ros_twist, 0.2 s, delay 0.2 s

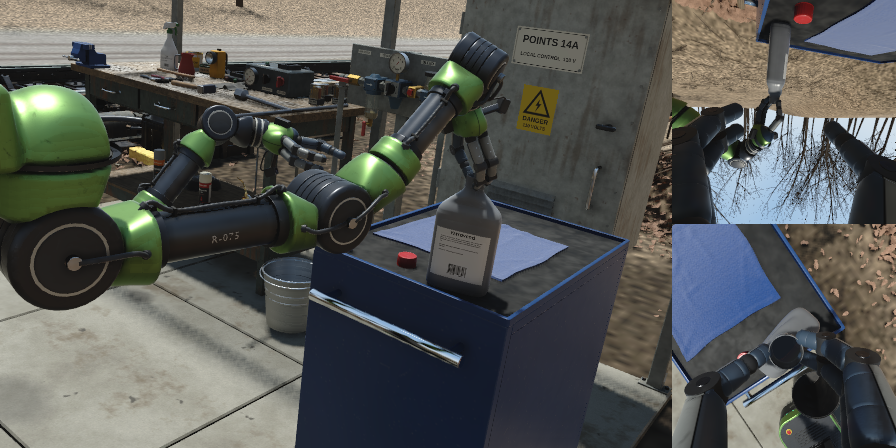R 830 -330 1132, 33 -16 -93, -49 -87 -2, 23, tips 0 -20 144, 12 20 146, -12 21 146. L 776 -31 1103, 26 -95 -17, 97 26 0, 81, tips 0 50 146, 12 -49 147, -12 -49 147. Camera -268 -878 1428, 75 58 -32, 64 -76 10

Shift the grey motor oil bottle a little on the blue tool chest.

right_twist: {linear: {x: 0.003, y: -0.002, z: -0.013}, angular: {x: 0.00, y: 0.00, z: 0.00}}
right_gripper: {position: 0.009}
right_thumb: {thumb_x: 0.000, thumb_y: 0.000, thumb_z: 0.000}
right_index: {index_x: 0.000, index_y: 0.000, index_z: 0.000}
right_middle: {middle_x: 0.000, middle_y: 0.000, middle_z: 0.000}
left_twist: {linear: {x: 0.000, y: 0.000, z: 0.000}, angular: {x: 0.00, y: 0.00, z: 0.00}}
left_gripper: {position: 0.081}
left_thumb: {thumb_x: 0.000, thumb_y: 0.000, thumb_z: 0.000}
left_index: {index_x: 0.000, index_y: 0.000, index_z: 0.000}
left_middle: {middle_x: 0.000, middle_y: 0.000, middle_z: 0.000}
